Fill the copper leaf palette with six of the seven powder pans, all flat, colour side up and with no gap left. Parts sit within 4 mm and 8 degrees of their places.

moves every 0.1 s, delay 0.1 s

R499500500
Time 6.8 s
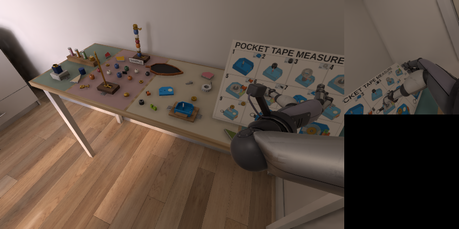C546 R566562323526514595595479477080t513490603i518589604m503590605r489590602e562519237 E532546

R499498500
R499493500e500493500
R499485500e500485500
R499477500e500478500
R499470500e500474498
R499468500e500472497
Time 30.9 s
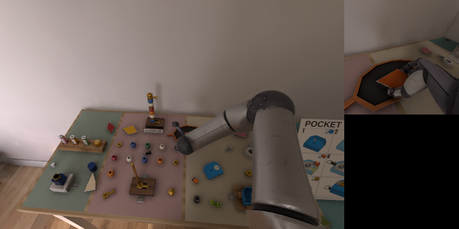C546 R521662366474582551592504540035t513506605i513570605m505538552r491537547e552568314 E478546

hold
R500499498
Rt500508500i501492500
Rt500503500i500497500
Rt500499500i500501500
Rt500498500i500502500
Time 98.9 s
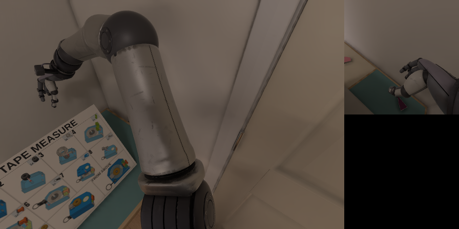C546 R398594352478588457413502549030t513510604i513568605m505537562r492534555e482532316 E421546

B495494497
hold
hold
hold
hold
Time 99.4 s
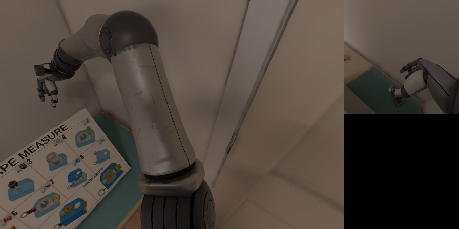C546 R398594352478588458413502549030t513510604i513568605m505537562r492534555e482532316 E421546

hold
hold
hold
R498505502t500499500i500501500
R497511506
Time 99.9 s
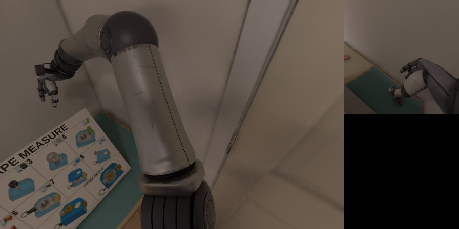C546 R398595353478588457413502549030t513510604i513568605m505537562r492534555e482532316 E421546

R495523514499501500500
R494532519499503501500
R495542524498507502500
R496547525496511504500
R498550525495514505500
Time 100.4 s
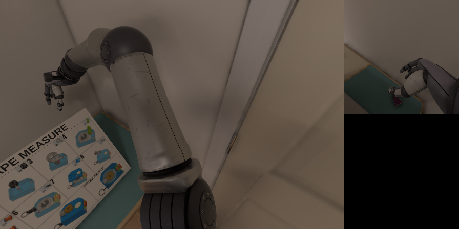C546 R396605359476587457414503552031t513509604i513569605m505537562r492534555e479540321 E421546

R499551524495515506500
R500552522495516506500
R501553519495516506500
R502554515495516506500
R503554512496515506500
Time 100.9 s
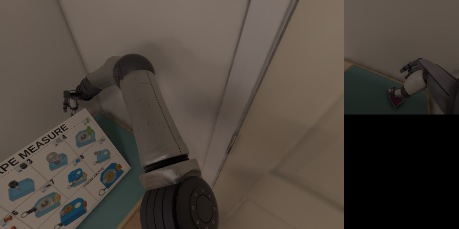C546 R394630370459580457429501570031t513509604i513569605m505537562r492534555e479561331 E421546

R505550508497513505500
R506544504498510504500
R506535499499507503500
R506528496
R505519496500502501500
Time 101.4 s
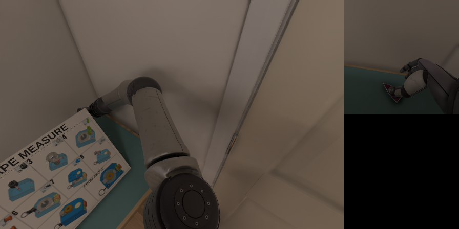C546 R395648373448576461440501580031t513509604i513569605m505537562r492534555e482574334 E421546

R503512496500501501500
hold
hold
hold
hold
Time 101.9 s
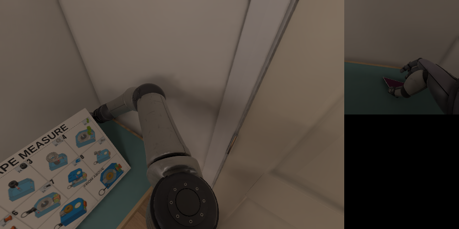C546 R397654372446575462442500581031t513509604i513569605m505537562r492534555e484579335 E421546

R500503499
R500507499
R500512498
R500514498
R499515498
R499514499
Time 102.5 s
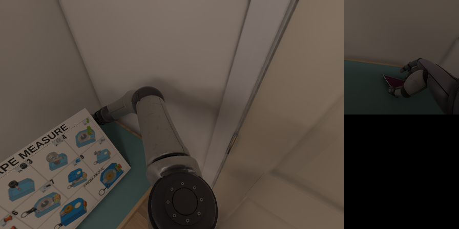C546 R396658371446575462442500581031t513509604i513569605m505537562r492534555e483581335 E421546

R500512499
R500509499t500505500i500496500
R500506498t500512500i500488500
R500503498t500512500i500488500
Rt500503500i500497500
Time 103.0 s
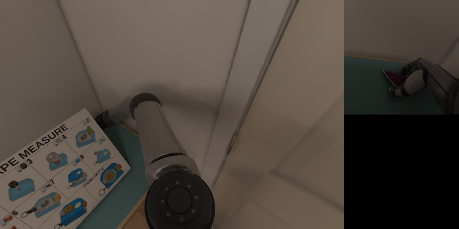C546 R396663371446575462442500581021t513516604i513562605m505537562r492534555e480586334 E421546

R500500499t501506499i501494499m500500498r500500498
Rt500508498i501492498m500500497
Rt500509498i501490498r500500497
Rt500509498m500500497
Rm500500497r500500498
Rr500500498
Rm500500497r500500498
R501496499
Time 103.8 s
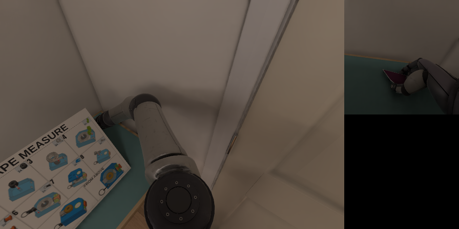C546 R396664371446575462442500581016t513519604i513560605m505537557r492534552e480586334 E421546

R501492499m500500498r500500498
R500485500
R498478502m500501498r500501498
R496467502500499500500
R495454502
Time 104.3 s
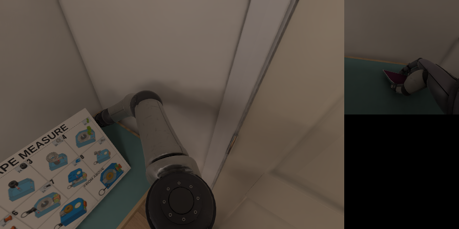C546 R396660372446575462442500581016t513519604i513560605m505537554r492534549e481583334 E421546

R495443499500497499500r500501499
R496437495501495498500
R497435490502491497500e496447490
R499435486503488496500e495447486
R500436482503486495500e495449483
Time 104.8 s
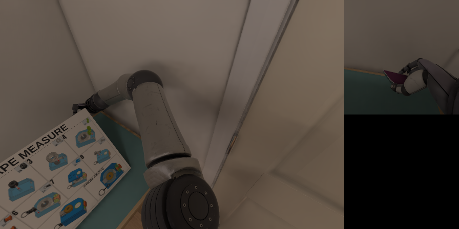C546 R394637371450576459437500578017t513519604i513560605m505538553r492536548e482565333 E421546

R502437479504484495500e496453481
R503439475504482495500
R504440472505481495500
R504444470504482495500
R505449471504485496500
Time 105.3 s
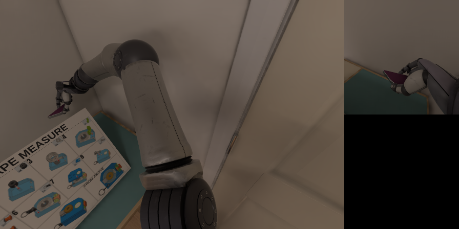C546 R395611362465582454421501561017t513519604i513560605m505538553r492536547e481545325 E421546

R506460475503489497500
R506471481
R505483489
hold
R501497497
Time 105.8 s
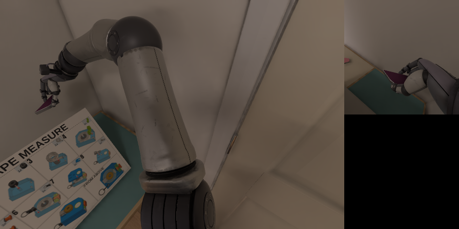C546 R398595353475585453413502549017t513519604i513560605m505538553r492536547e484534319 E421546

hold
hold
hold
R500499499
B503504503
B508512510
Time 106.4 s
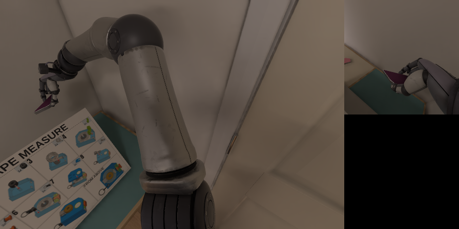C546 R398595353476585453413502549017t513519604i513560605m505538553r492536547e484533318 E421546

B514522517
B520531523
B524538529
B528544534
B531550538
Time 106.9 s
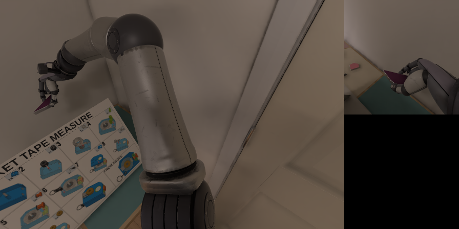C546 R398594352475585453413502549017t513519604i513560605m505538553r492536547e484533318 E421546

B534554541
B535557544
B536559545
B536559545
B535556543
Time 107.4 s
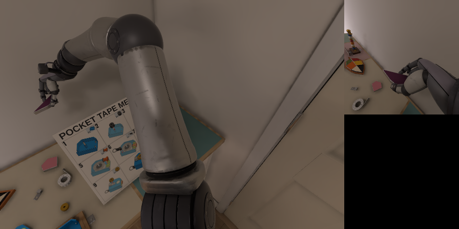C546 R398595352476585453413502549017t513519604i513560605m505538553r492536547e480533315 E421546

B533553541
B530548537
B527543533
B523536528
B518528522
